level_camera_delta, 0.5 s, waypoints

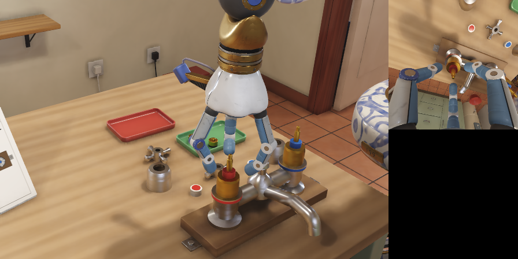R 72 420 647, 0 100 0, 88 0 48, 49, tips 0 -33 146, 28 16 147, -28 16 147. Camera 556, 2 50 87, 100 -4 0

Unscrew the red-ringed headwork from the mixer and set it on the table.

R500542500499500501499t500501500i500500500m500499500
